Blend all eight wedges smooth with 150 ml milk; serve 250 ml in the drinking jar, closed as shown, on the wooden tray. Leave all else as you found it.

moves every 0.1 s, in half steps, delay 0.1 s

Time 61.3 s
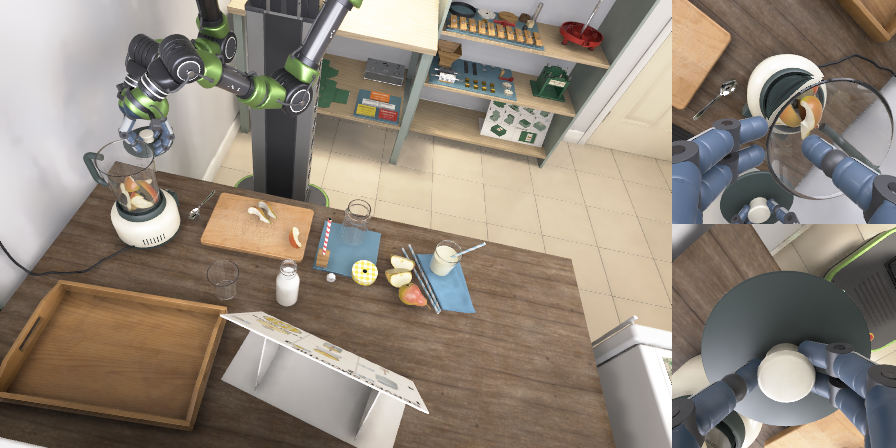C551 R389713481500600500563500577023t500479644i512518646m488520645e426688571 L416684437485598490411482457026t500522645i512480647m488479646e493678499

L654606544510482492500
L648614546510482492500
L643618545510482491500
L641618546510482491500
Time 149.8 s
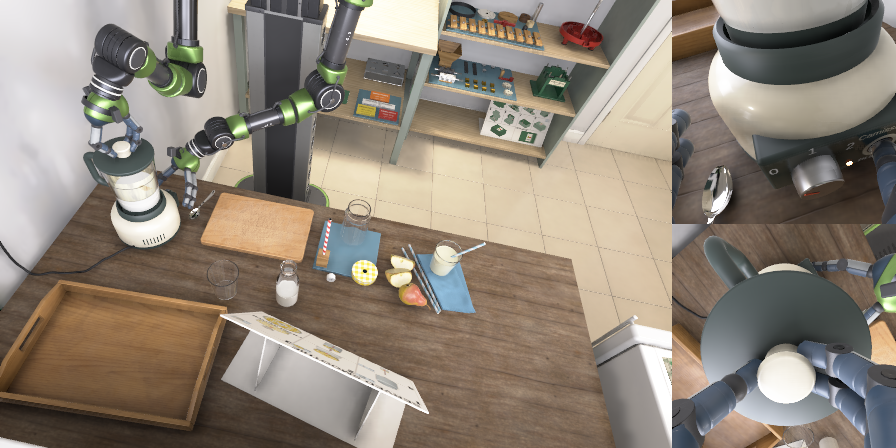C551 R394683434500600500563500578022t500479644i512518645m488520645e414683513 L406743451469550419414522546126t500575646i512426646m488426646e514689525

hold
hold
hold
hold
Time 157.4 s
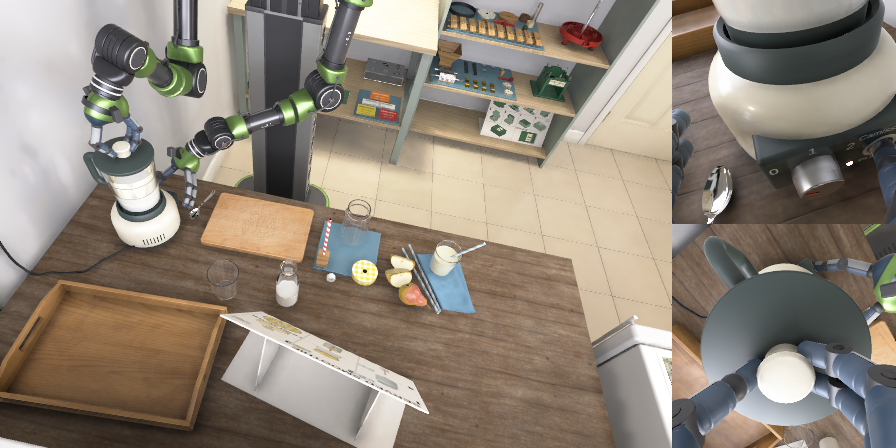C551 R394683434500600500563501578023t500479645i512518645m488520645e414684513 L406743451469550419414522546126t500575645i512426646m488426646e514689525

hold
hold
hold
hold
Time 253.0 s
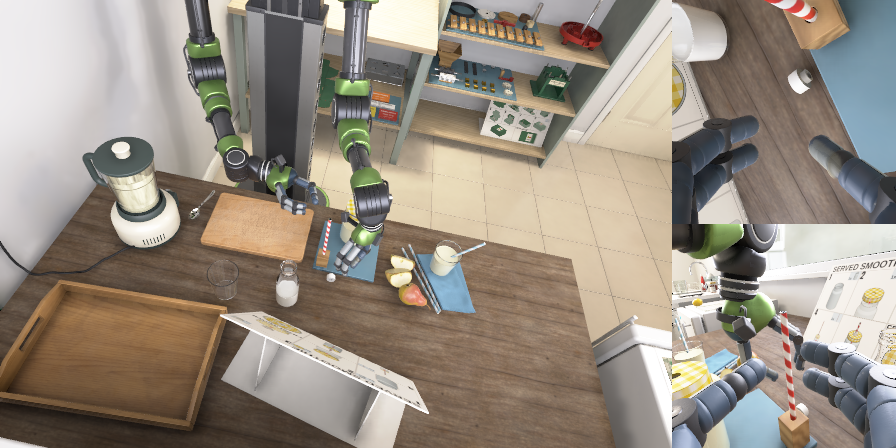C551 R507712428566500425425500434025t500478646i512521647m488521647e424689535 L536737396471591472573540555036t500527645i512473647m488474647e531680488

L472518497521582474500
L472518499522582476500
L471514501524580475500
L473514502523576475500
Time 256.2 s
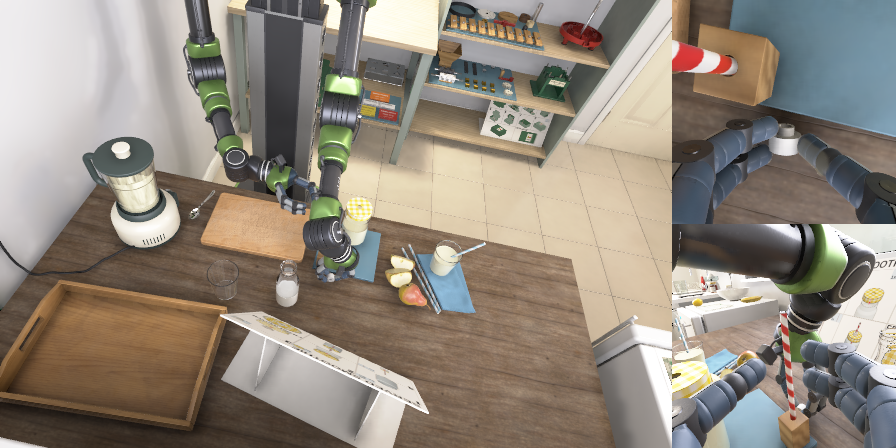C551 R507712428566500425425500434025t500478646i512521647m488521647e424689535 L527752398489598515599512494016t500519646i512488648m488484648e523671474

Lt500488496i500505497m500509497
Lt500490496
Lt500490496i500507497m500509496
Lt500491497
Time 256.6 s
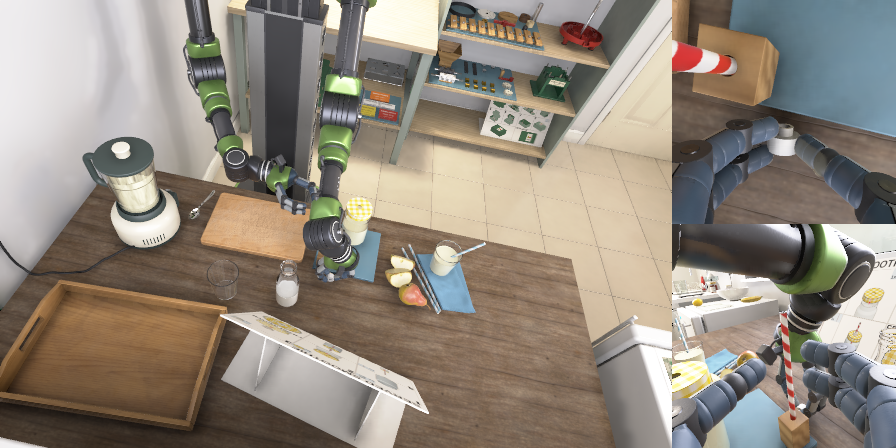C551 R507712428566500425425500434025t500478646i512521647m488521647e424689535 L527752398489598515599512494012t500516645i512488647m488486647e523671474

Lt500492497
hold
hold
hold
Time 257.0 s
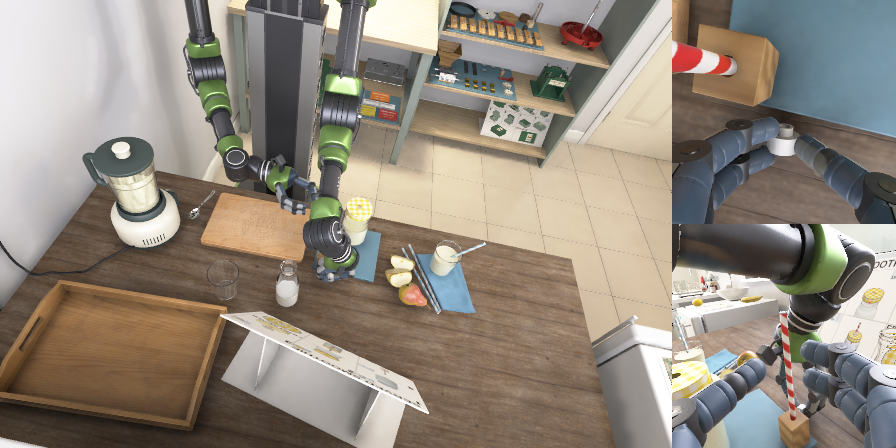C551 R507712428566500425425500434025t500478646i512521647m488521647e424689535 L527752398489598515599512494011t500516645i512488646m488487646e523671474

hold
hold
hold
L499480503
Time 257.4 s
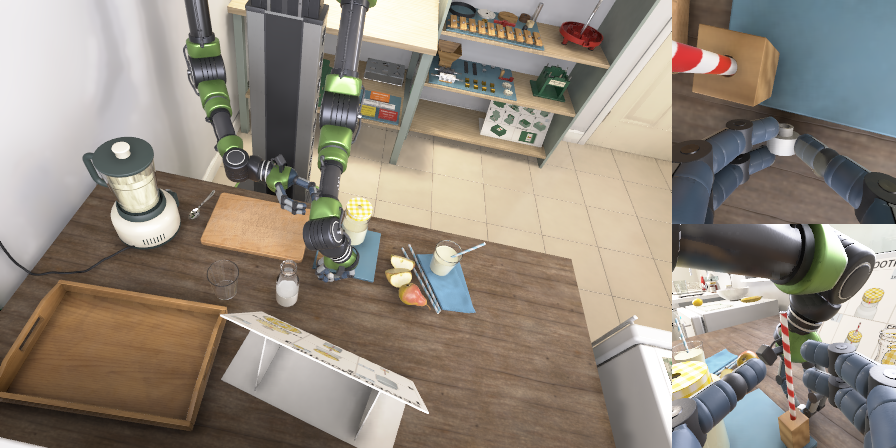C551 R507712428566500425425500434025t500478646i512521647m488521647e424689535 L527752398489598515599512494011t500516645i512488646m488487646e523671474

L500464500497502503500
L506454494490512509500m500506498
L513456487483526520500
L519468481471542528500
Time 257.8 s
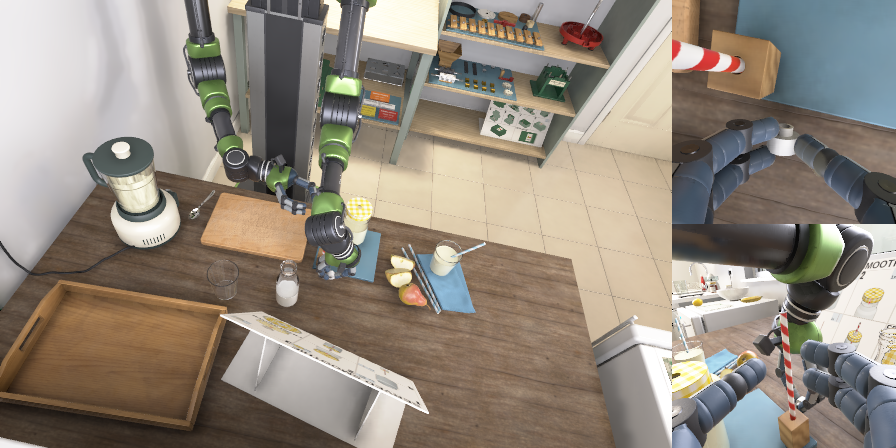C551 R506712428567500425425500433025t500478646i512521647m488521647e424689535 L528747397486598512598516488011t500516645i512488646m488487646e524674477

L524476475461554534500
L527486474452560533500t500491497i500508497m500507498
L528490476444560529500t500490496i500509497m500508498
L529496478437556525500t500488495i500510496m500509497
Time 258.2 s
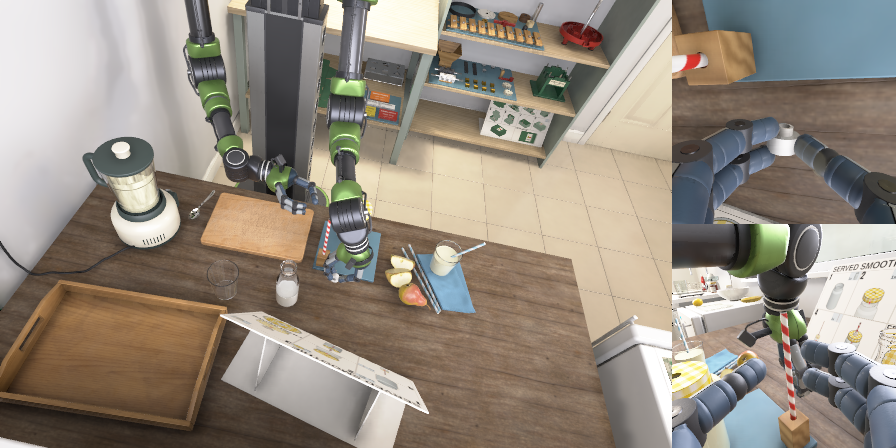C551 R507712428567500425425500433025t500478646i512521647m488521647e424689535 L531744392470595497586526456011t500516645i512488646m488487647e529680488

L525502481431552521500
L525508486429542515500i500511496
L522514489434532509500m500506498
L518520492447520505500
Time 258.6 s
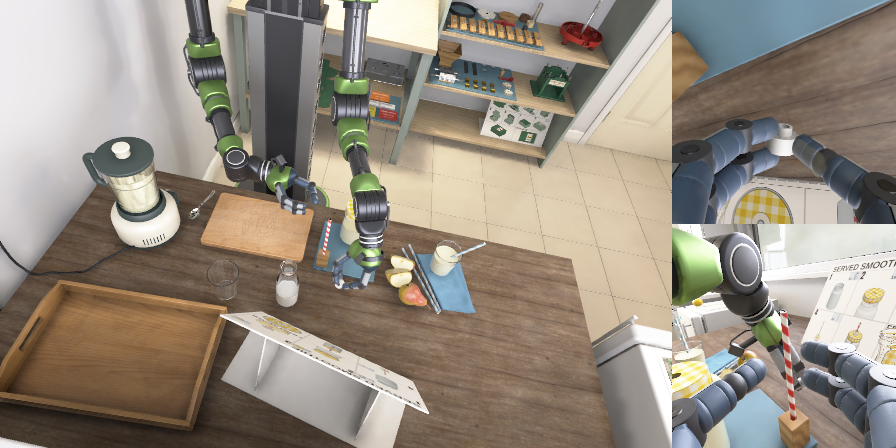C551 R507712428567500425425500433025t500478646i512521647m488521647e424689535 L535745389457587474569512428009t500514644i512488647m488490646e532685501

L513524496461512502500
L508526499
L503526501487502500500t500493498i500509496m500502499
L501526502
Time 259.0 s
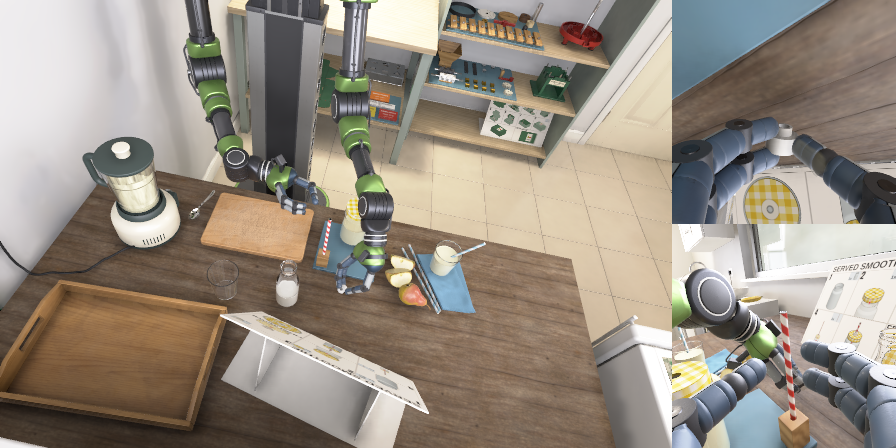C551 R507712428566500425425500434025t500478646i512521647m488521647e424689535 L537749388455581463565501424009t500515644i512488647m488490646e533687505

L499522503
L499514503
Lt500494498i500507498
L499502503t500498499i500502499m500501500
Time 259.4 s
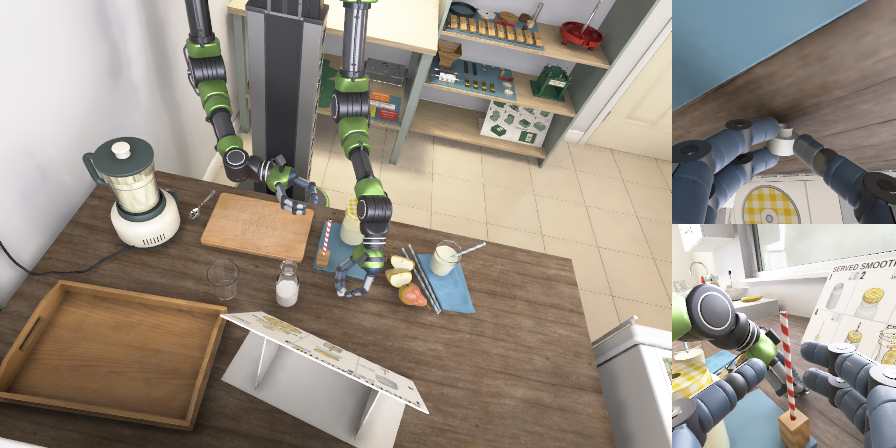C551 R507712428566500425425500434025t500478646i512521647m488521647e424689535 L537752388455581462565500424009t500515645i512488646m488489646e533687505

Lt500501500i500499500m500499500
Lt500502500i500498500m500498500
Lt500503500i500497500m500496500
Lt500504500i500496500m500495500
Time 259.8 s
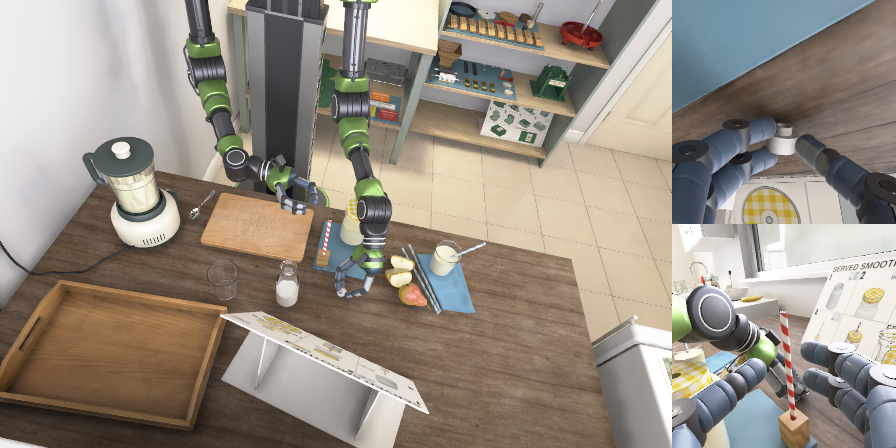C551 R507712428566500425425500434025t500478646i512521647m488521647e424689535 L537752388455581462565500424014t500517645i512485647m488488646e533687505

Lt500511500i500488499m500486500
Lt500509501i500489500
Lm500491501
Lt500502500
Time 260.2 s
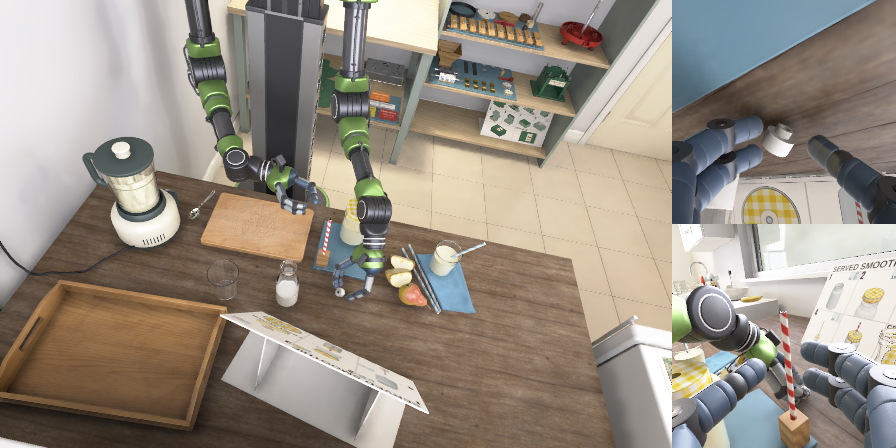C551 R507712428566500425425500434025t500478646i512521647m488521647e424689535 L537752388455581462565500424035t500527646i512474647m488475646e533687505

hold
Lm500499500
hold
hold
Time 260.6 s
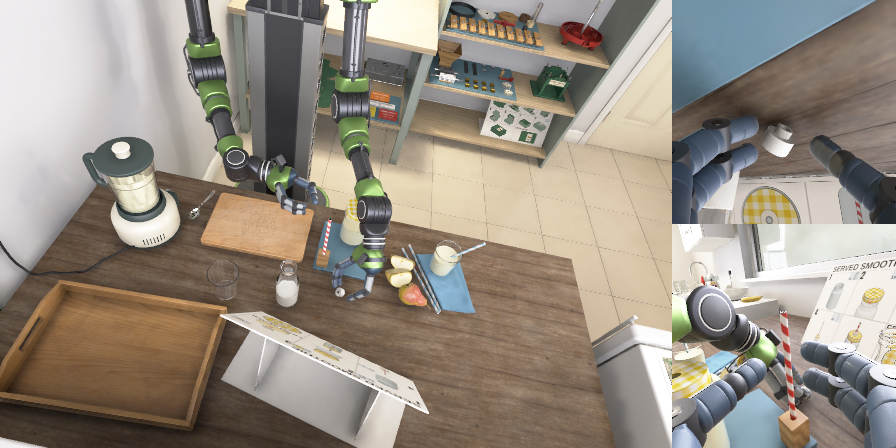C551 R507712428566500425425500434025t500478646i512521647m488521647e424689535 L537752388455581462565500424037t500528645i512473647m488474647e533687505

L499494503
L498482501501500497500
L498468501504500494500
L495466497513500483500
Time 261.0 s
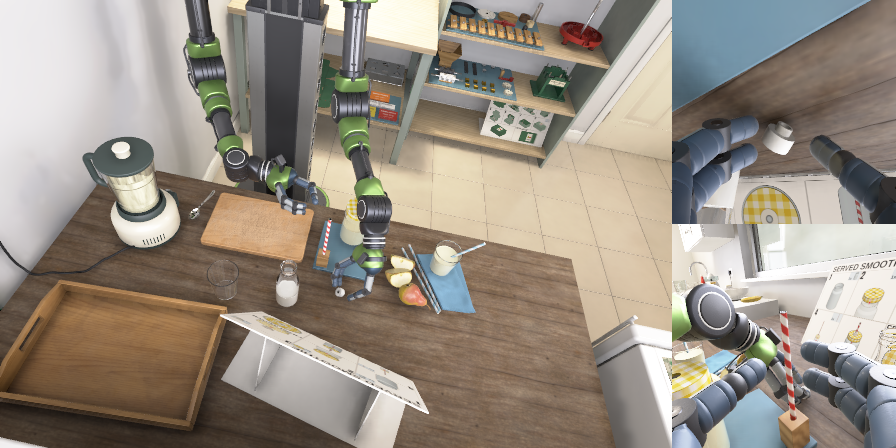C551 R507712428566500425425500434025t500478646i512521647m488521647e424689535 L537751388456581462565500424037t500528645i512473647m488473647e533687505

L492472496524500471500
L487482492536500457500
L486488490544500448500
L486490488550498441500
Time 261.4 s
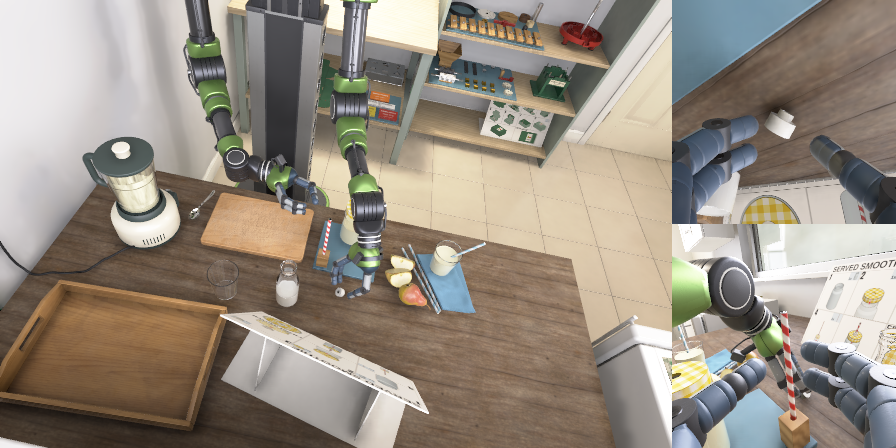C551 R507712428566500425425500434025t500478646i512521647m488521647e424689535 L536748387469591474565500424037t500528645i512473647m488473647e531686502

L486490488551498439500
L486490488550498439500
L486490490545500445500
L487490494538500454500
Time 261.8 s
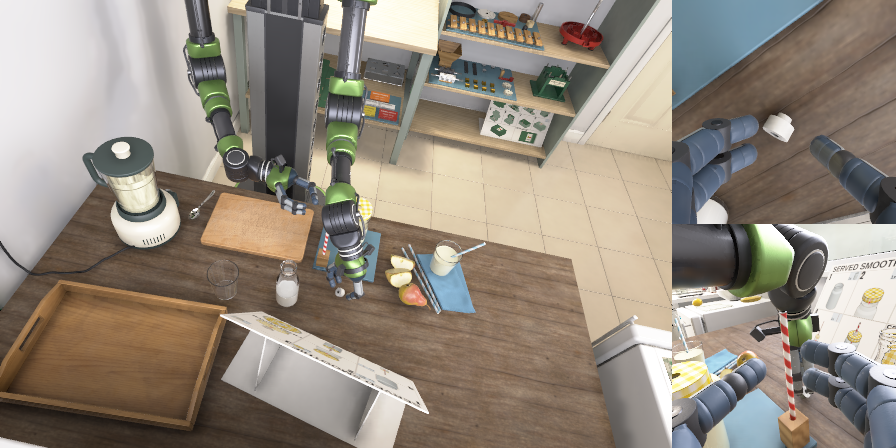C551 R507712428566500425425500434025t500478646i512521647m488521647e424689535 L534748385503600503565500424037t500528645i512473647m488473647e525677483

L491490497529500465500
L494492500518500477500
R501498502
hold
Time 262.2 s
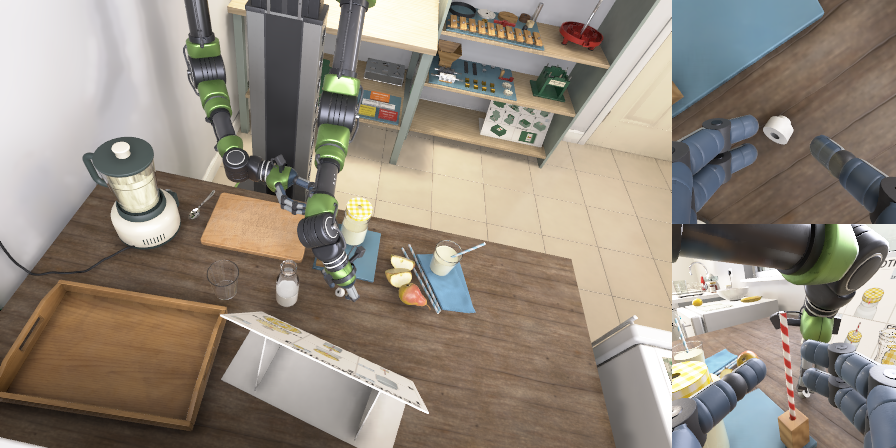C551 R507712428566500425425500434025t500478646i512521647m488521647e424689535 L534747385518597515565500424037t500528645i512473647m488473647e521671474

hold
hold
hold
L496492501503512501500
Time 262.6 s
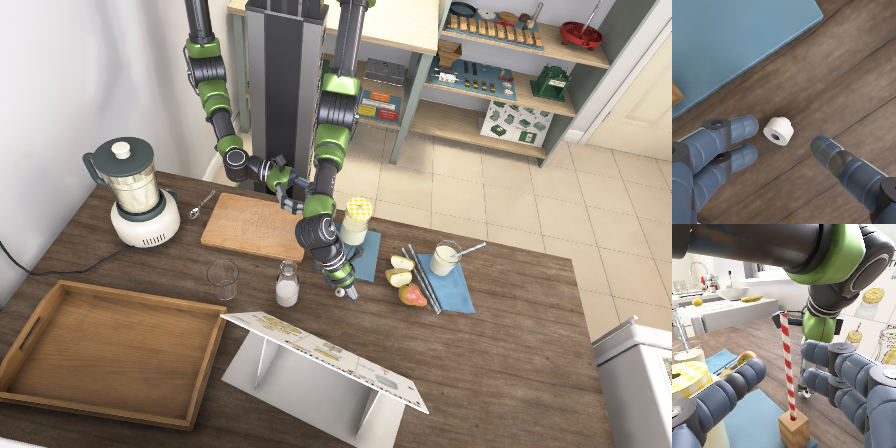C551 R507712428566500425425500434025t500478646i512521647m488521647e424689535 L534747385519597516565500424037t500528645i512473647m488473647e521670473

L492484501506526504500
L488474502509546508500
R499498503 L486468502511560509500
L484470503511570507500
